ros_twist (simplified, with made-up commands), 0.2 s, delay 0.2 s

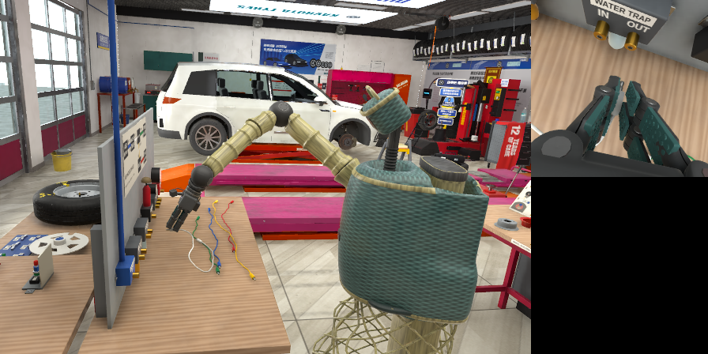R 853 3 127, 45 13 -88, 30 -95 1, 12. Base. Camera 355 1367 725, 10 -96 -26, -99 -12 6

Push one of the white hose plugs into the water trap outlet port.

twist: {linear: {x: 0.000, y: 0.000, z: 0.000}, angular: {x: 0.00, y: 0.00, z: 0.00}}
gripper: {position: 0.000}
cmd_vel: {linear: {x: 0.000, y: 0.000}, angular: {z: 0.00}}
